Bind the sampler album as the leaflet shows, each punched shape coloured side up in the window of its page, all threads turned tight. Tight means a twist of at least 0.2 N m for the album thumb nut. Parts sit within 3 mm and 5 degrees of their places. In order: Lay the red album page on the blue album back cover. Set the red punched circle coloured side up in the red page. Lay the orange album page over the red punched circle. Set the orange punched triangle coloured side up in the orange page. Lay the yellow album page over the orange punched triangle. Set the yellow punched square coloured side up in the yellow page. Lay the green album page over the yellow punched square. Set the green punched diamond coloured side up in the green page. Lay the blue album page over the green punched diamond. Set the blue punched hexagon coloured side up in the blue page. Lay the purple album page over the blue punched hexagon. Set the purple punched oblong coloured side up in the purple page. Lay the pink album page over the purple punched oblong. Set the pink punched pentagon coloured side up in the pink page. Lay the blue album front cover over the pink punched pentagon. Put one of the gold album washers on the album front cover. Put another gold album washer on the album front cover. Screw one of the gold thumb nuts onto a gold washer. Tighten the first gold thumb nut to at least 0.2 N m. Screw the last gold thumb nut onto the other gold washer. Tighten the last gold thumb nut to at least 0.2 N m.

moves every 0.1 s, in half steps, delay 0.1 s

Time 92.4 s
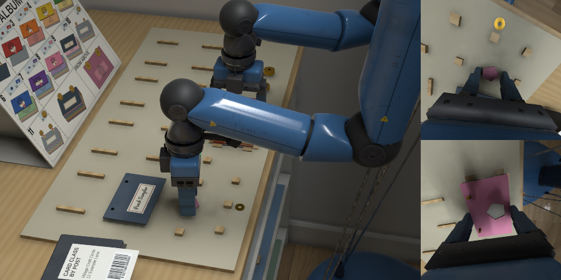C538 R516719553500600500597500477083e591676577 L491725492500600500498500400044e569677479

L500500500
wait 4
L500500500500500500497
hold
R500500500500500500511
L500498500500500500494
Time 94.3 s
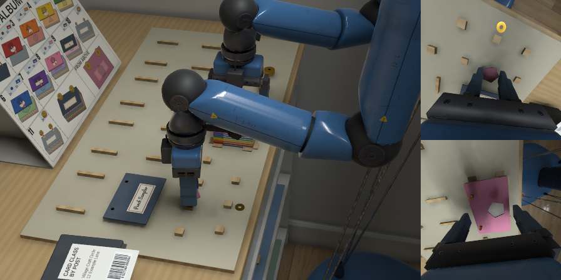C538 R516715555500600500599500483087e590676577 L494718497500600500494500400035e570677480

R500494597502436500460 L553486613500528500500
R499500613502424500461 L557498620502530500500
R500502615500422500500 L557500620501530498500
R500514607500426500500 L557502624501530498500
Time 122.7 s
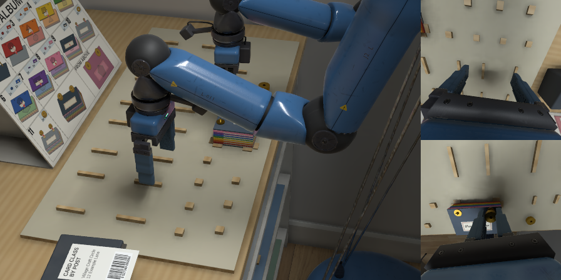C538 R511714566500600500510500599025e587676579 L477709502500600500470500405094e552674484

R499506502500498502500
R500506500
R502506500
R502506500
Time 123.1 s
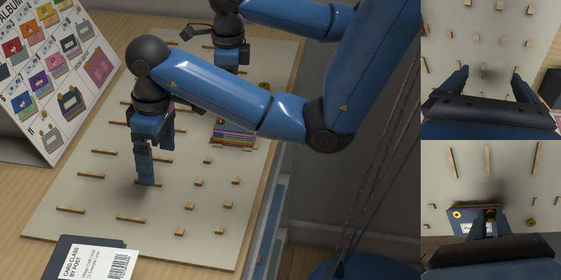C538 R511715566499600500509500600025e587676579 L477709502500600500470500405094e552674484

hold
hold
R500500500500526500500
R500500500500554500500
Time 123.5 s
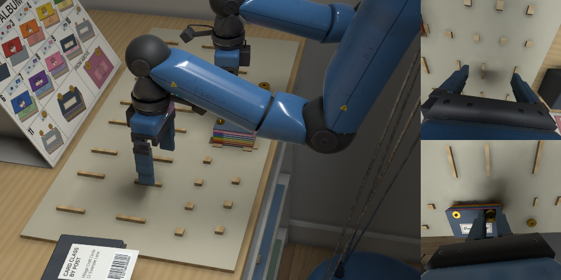C538 R511715566499600500512500599024e588676579 L477709502500600500470500405094e552674484

R500500500500582500500
R500500500500604500500
R500500500500614500500
R500500500500616500500
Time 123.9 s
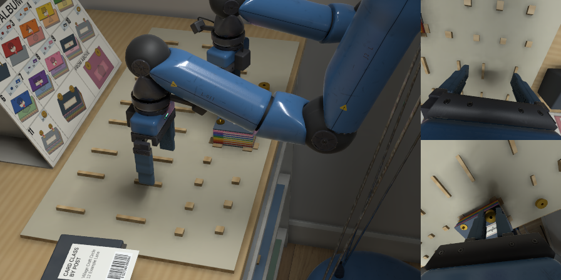C538 R511715566500600500563500578024e588676579 L477709502500600500470500405094e552674484

R500500500498618500500
R500500500498618500500
R500500500500618500500
R500500500500618500500
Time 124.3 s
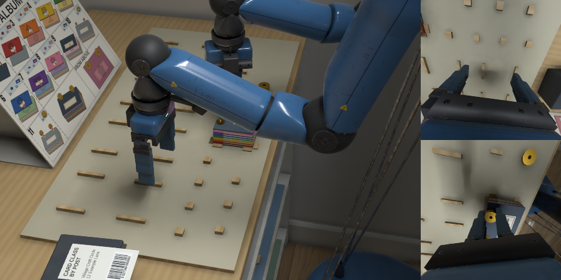C538 R511715566500600500600500500024e588676579 L477709502500600500470500405094e552674484

R500500500500618500500
R500500500500616500500
R500500500500616502500
R500500500500618502500
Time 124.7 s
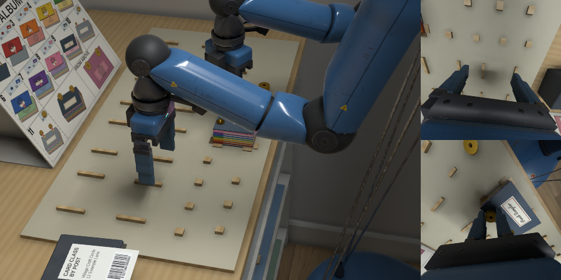C538 R511715566500600500563500422024e588676579 L477709502500600500470500405094e552674484

R500500500500618500500
R500500500500618500500
R500500500500618502500
R498500500500618502500
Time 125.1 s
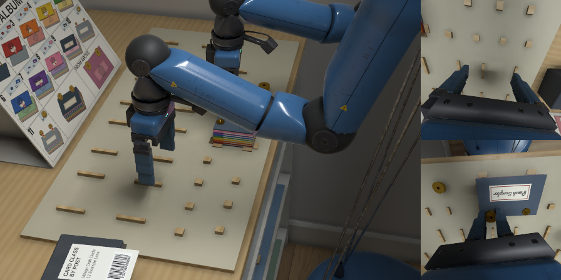C538 R511716566500600500479500402024e588676579 L477709502500600500470500405094e552674484

R498500500500618500500
R498500500500618500500
R498500500500616502500
R500500500500616502500
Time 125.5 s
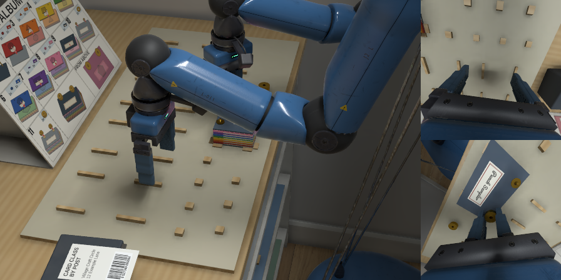C538 R511716566500600500411501455024e587676579 L477709502500600500470500405094e552674484

R500500502500618502500
R500500502500618502500
R500500502500618500500
R500500500500614500500
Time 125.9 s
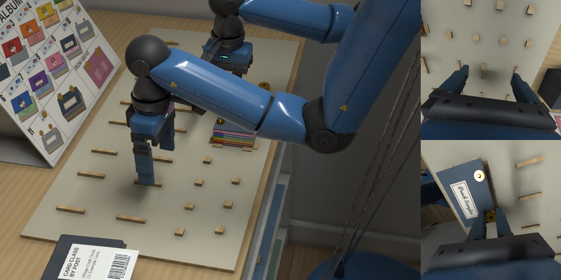C538 R511716566500600500414500550024e587676579 L477710502500600500470500405094e552674484

R500500500500592502500
R500500500500566502510
R500500500500536500508
hold
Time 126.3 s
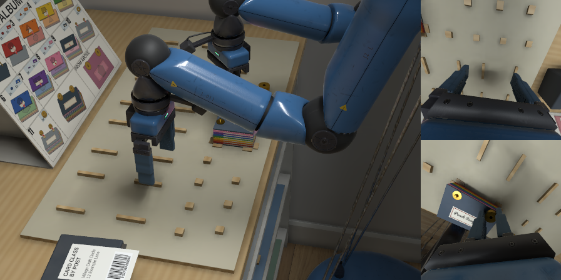C538 R511716566500600500456500590024e588676579 L477709502500600500470500405094e552674484

hold
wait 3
R500498500
hold
hold
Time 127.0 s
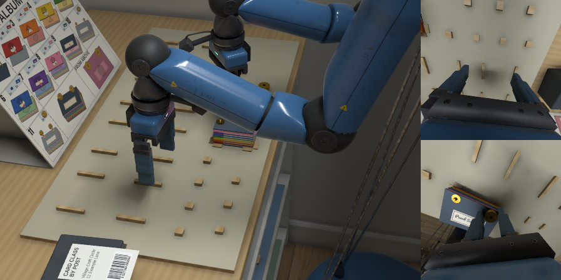C538 R511716566500600500461500592032e588676579 L477709502500600500470500405094e552674484

hold
R500500500500466500500
R500500500500430500500
R500500500500406500500
R502500500500392500500
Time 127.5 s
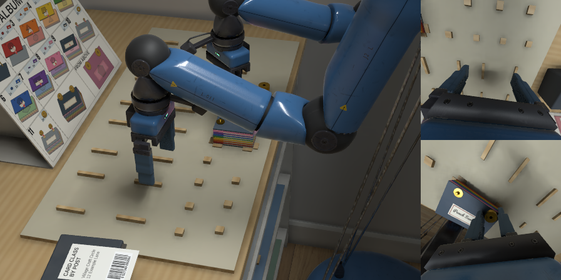C538 R511716566500600500438500579032e587676579 L477709502500600500470500405094e552674484

R502500500500386500500
R502498500500382500500
R500498502500382500500
R500500502500384500500
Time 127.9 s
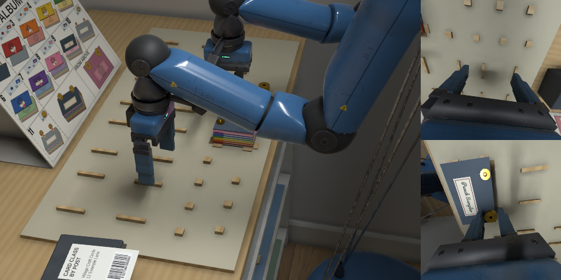C538 R511715566500600500400500494032e588676579 L477709502500600500470500405094e552674484

R500500500500384500500
R502500500500382500500
R500500500500382500500
R500500500500382500500
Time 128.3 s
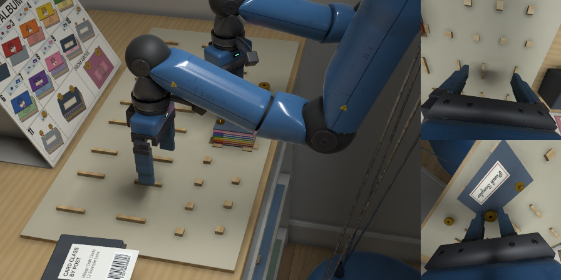C538 R511716566500600500433500426032e588676579 L477709502500600500470500405094e552674484

R500498500500382500500
R500498500500384500500
R500500500500384500500
R500500500502382500500
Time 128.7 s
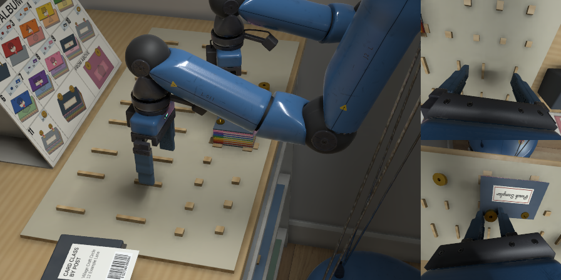C538 R511715566500600500515500401032e588676579 L477709502500600500470500405094e552674484

R500500500502382500500
R500500500500382500500
R500500500500384500500
R500498500500384500500
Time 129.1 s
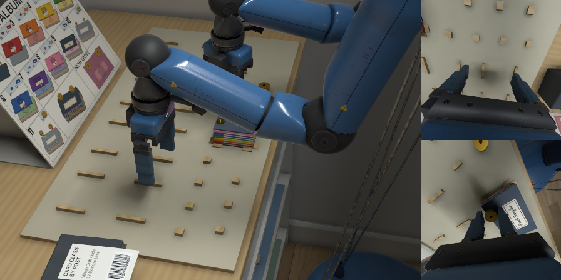C538 R511716566500600500587500450032e587676579 L477709502500600500470500405094e552674484

R500498500500382500500
R500500500500382500500
R500500500500384500500
R502500500500386500500
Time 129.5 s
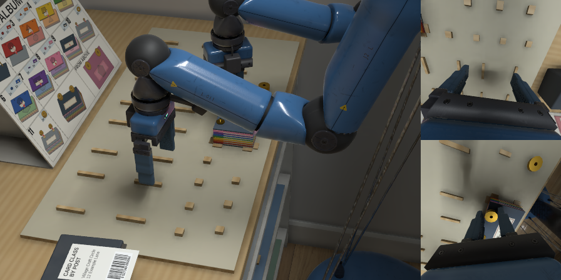C538 R511716566500600500593500536032e587676579 L477709502500600500470500405094e552674484

R502500500500398500500
R500500500500418500487
R500498500500454500500
R500498500500484500500
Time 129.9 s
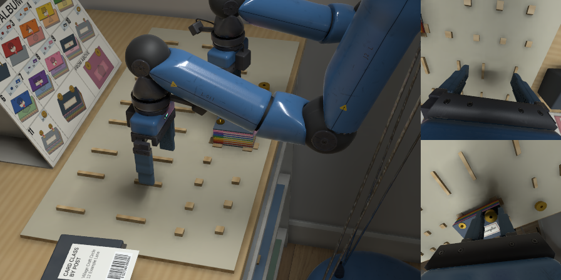C538 R511716566500600500543500590032e588676579 L477709502500600500470500405094e552674484

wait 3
R500500500500500500492
hold
hold
R500500500500534500500
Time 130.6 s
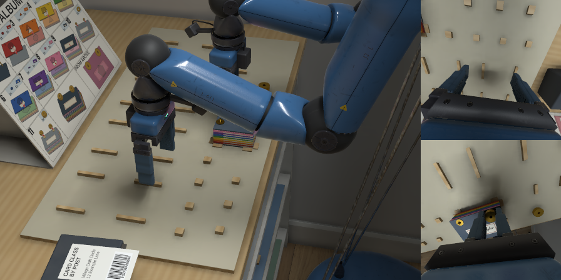C538 R511715566500600500537500593024e587676579 L477709502500600500470500405094e552674484

R500500500500570500500
R500500500500594500500
R500500500500610500500
R500500500500616500500
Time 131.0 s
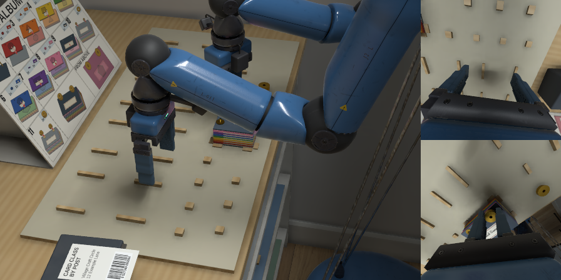C538 R511716566500600500580500559024e587676579 L477709502500600500470500405094e552674484

R500500500500616500500
R500500500500618500500
R500500500500618500500
R500500500500616500500
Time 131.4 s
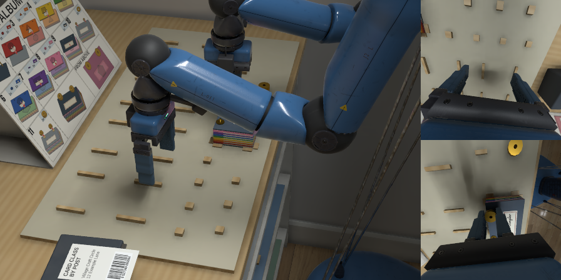C538 R511716566500600500597500475024e587676579 L477709502500600500470500405094e552674484

R500500500500616502500
R500500500500618502500
R500500500500618500500
R498500500500618500500
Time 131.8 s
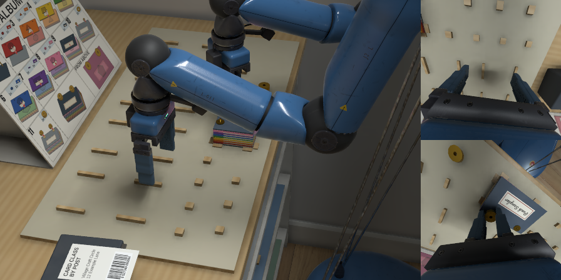C538 R511716566500600500541500409024e588676579 L477709502500600500470500405094e552674484

R498500500500616500500
R500500500500616500500
R500500500500618500500
R500500500500618500500
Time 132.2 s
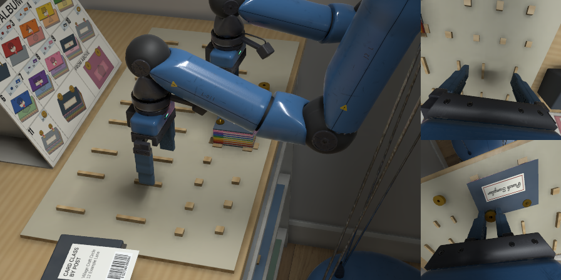C538 R511716566500600500446500416024e588676579 L477709502500600500470500405094e552674484

R500500500500618500500
R500500500500618500500
R500500500500618500500
R500500500500616500500
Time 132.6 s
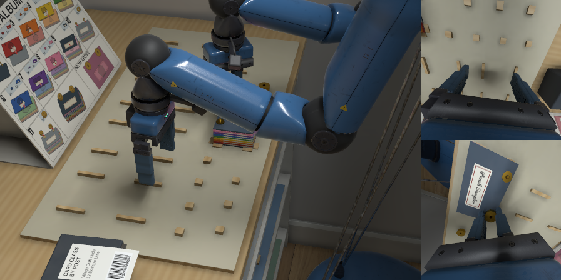C538 R511716566500600500402500479024e588676579 L477709502500600500470500405094e552674484

R500500502500616500500
R500500502500618500500
R500500500500616500500
R500500500500602500500
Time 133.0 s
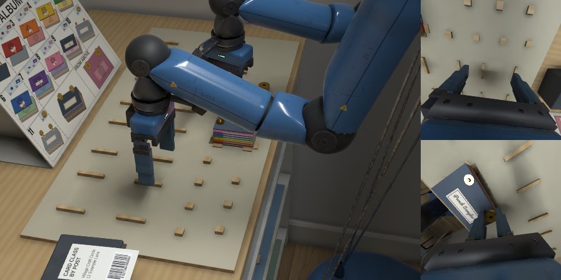C538 R511716566500600500422500562024e588676579 L477709502500600500470500405094e552674484

R500500500500582500510
R500500500500546500508
R500500500500516500500
hold
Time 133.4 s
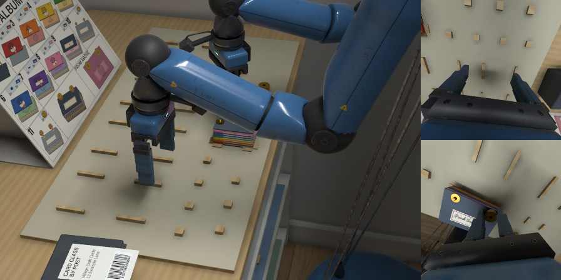C538 R511716566500600500461500592034e588676579 L477709502500600500470500405094e552674484

hold
hold
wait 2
R500500500500466500500
R500500500500430500500
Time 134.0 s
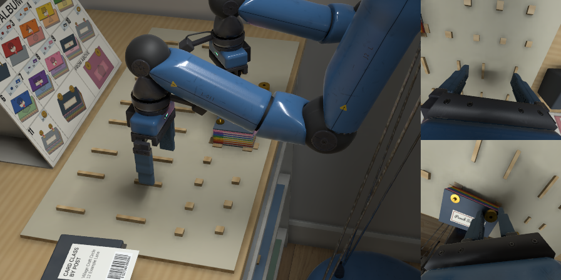C538 R511716566500600500458500591032e588676579 L477709502500600500470500405094e552674484

R500500500500406500500
R500500500500390500500
R502500500500384500500
R502498500500384500500
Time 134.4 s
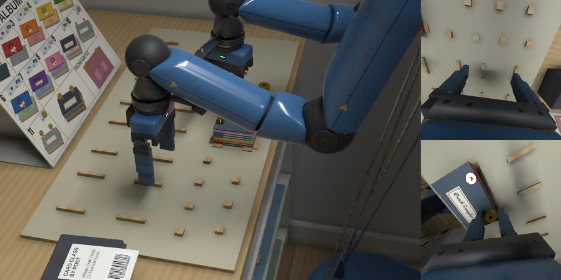C538 R511716566500600500404500527032e588676579 L477709502500600500470500405094e552674484

R500498500500384500500
R500500500500382500500
R500500500500382500500
R500500500500384500500
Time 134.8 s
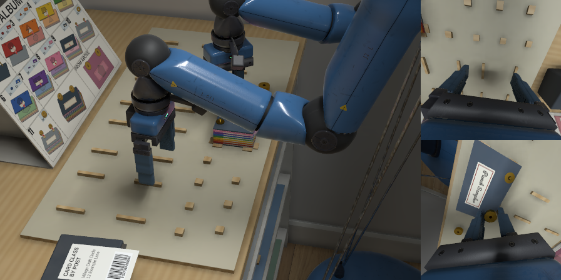C538 R511716566500600500413500451032e588676579 L477709502500600500470500405094e552674484

R500500500500384500500
R500500500502382500500
R500498500502382500500
R500498500500382500500
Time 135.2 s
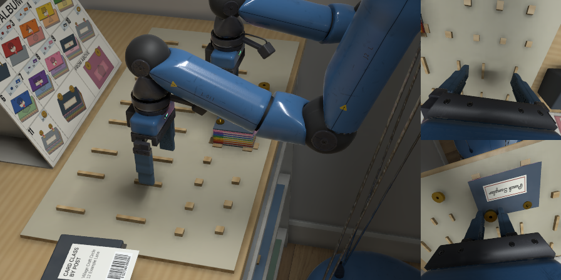C538 R511716566500600500483500402032e588676579 L477709502500600500470500405094e552674484

R500500500500384500500
R502500500500384500500
R502500500500382500500
R500500502502384500500
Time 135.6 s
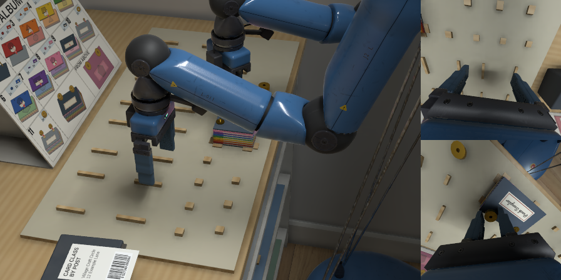C538 R511716566500600500565500424032e588676579 L477709502500600500470500405094e552674484

R500500502502384500500
R500498500500382500500
R500498500500382500500
R500500500500384500500
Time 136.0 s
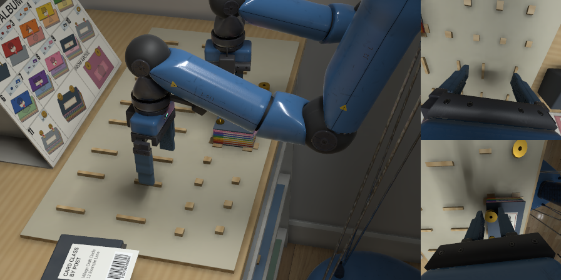C538 R511716566500600500600500503032e588676579 L477709502500600500470500405094e552674484

R500500500500384500500
R500500500500386500500
R500500500500398500500
R500500500500418500487
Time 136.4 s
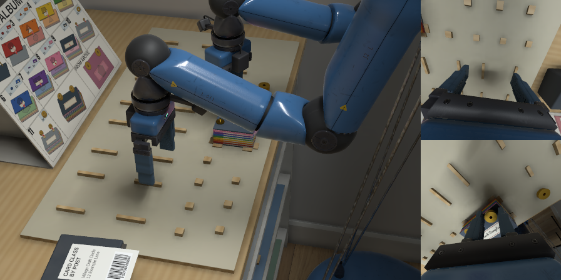C538 R511716566500600500562500578032e588676579 L477709502500600500470500405094e552674484

R500498500500454500500
R502498500500484500500
hold
R500500500
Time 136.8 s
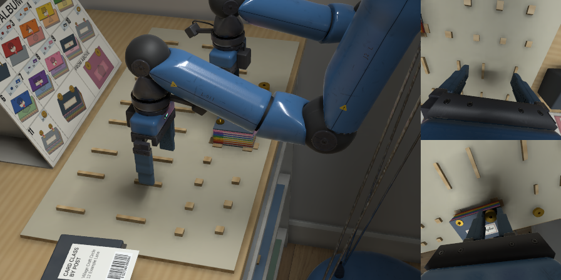C538 R511716566500600500537500593025e588676579 L477709502500600500470500405094e552674484

R500500500
hold
R500500500500500500492
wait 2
R500500500500534500500
R500500500500570500500
R500500500500594500500
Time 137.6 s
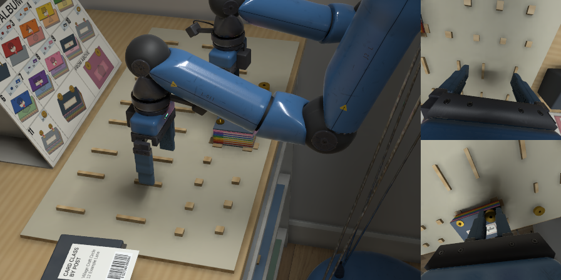C538 R511716566500600500546500589024e588676579 L477709502500600500470500405094e552674484

R500500500500610500500
R500500500500616500500
R500500500500616500500
R500500500500616500500
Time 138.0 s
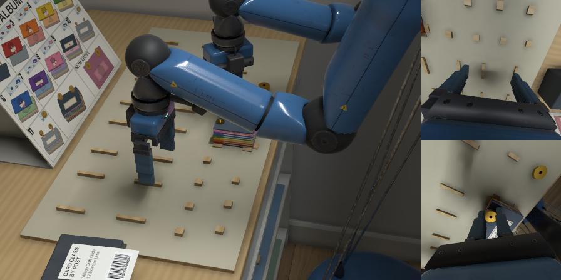C538 R511716566500600500595500530024e588676579 L477709502500600500470500405094e552674484

R500500500500618500500
R500500500500618500500
R500500500500618500500
R500500500500618500500
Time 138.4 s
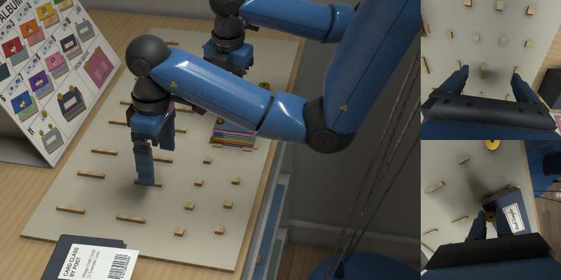C538 R511716566500600500583500445024e588676579 L477709502500600500470500405094e552674484

R500500500500618500500
R500500500500618500500
R500500500500618500500
R500500500500616500500
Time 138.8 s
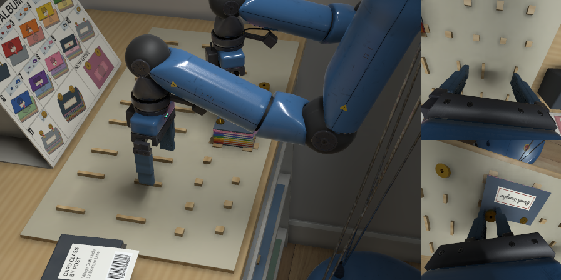C538 R511716566500600500509500400024e588676579 L477709502500600500470500405094e552674484

R500500500500616500500
R500500500500618500500
R500500500500618500500
R500500500500618500500
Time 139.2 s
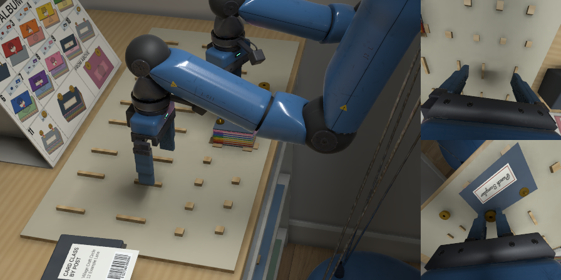C538 R511716566500600500421500438024e588676579 L477709502500600500470500405094e552674484

R500500500500618500500
R500500500500616500500
R500500500500616500500
R500500500500618500500
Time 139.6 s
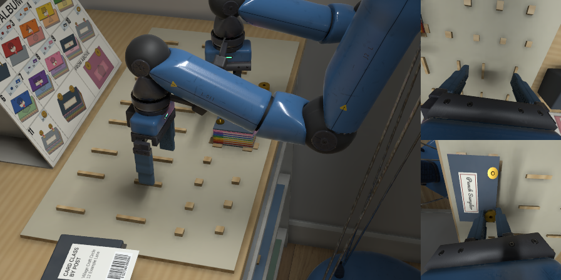C538 R511716566500600500401500511024e588676579 L477709502500600500470500405094e552674484

R500500500500614500500
R500500500500602500500
R500500500500582500510
R500500500500548500508
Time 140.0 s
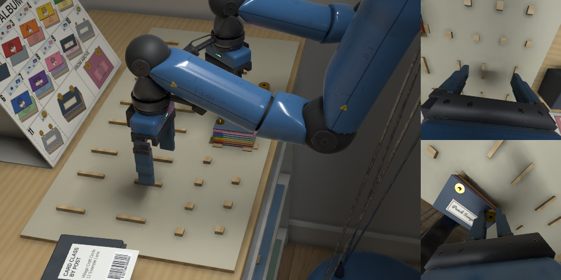C538 R511716566500600500442500582024e588676579 L477709502500600500470500405094e552674484

hold
hold
hold
hold
R500500500500466500500
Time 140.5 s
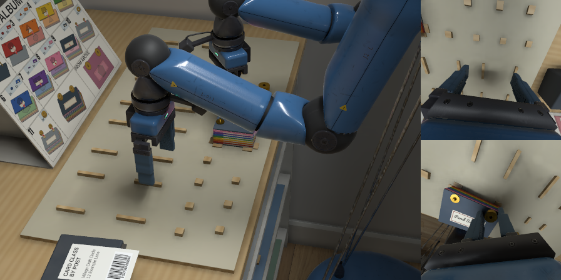C538 R511716566500600500461500592032e588676579 L477709502500600500470500405094e552674484

R500500500500430500500
R500500500500406500500
R500500500500392500500
R500498500500384500500
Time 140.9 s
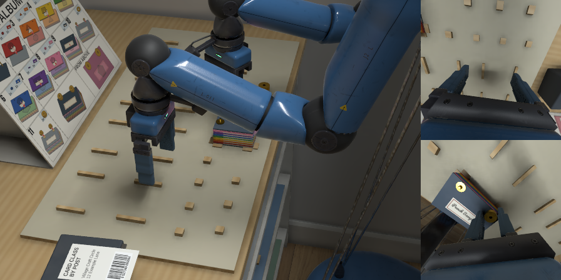C538 R511716566500600500424500566032e588676579 L477709502500600500470500405094e552674484

R500498500500384500500
R500500500500384500500
R502500500500382500500
R502500500500382500500
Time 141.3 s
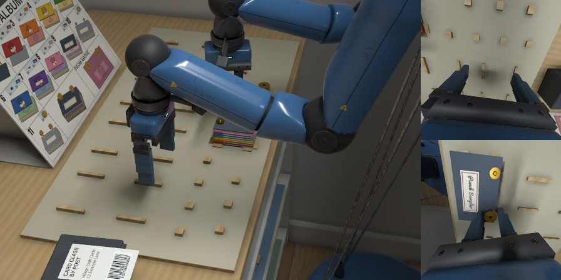C538 R511716566500600500401500483032e588676579 L477709502500600500470500405094e552674484

R500500500500382500500
R500500500500384500500
R500498500500384500500
R500498500500382500500
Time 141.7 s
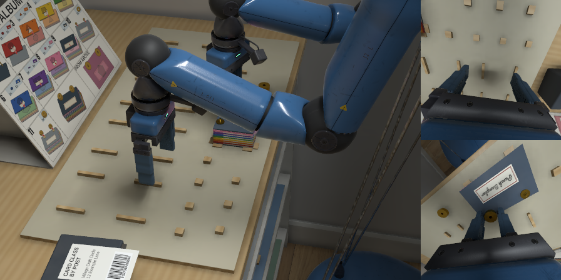C538 R511716566500600500461500408032e588676579 L477709502500600500470500405094e552674484

R500500500500382500500
R500500500500382500500
R500500500502384500500
R500500500502384500500
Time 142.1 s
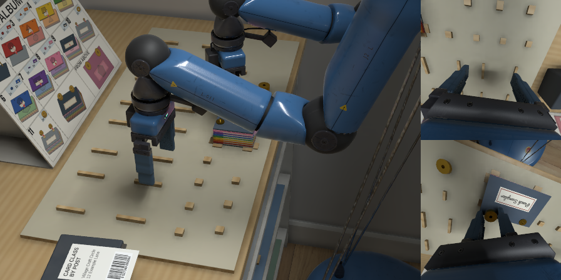C538 R511716566500600500537500407032e588676579 L477709502500600500470500405094e552674484

R502500500500382500500
R502498500500382500500
R500498500500382500500
R500500500500384500500
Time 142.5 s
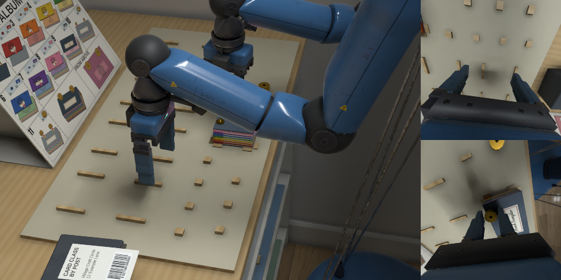C538 R511716566500600500596500470032e588676579 L477709502500600500470500405094e552674484

R500500500500384500500
R500500500500382500500
R500500500500386500500
R500500500500400500500
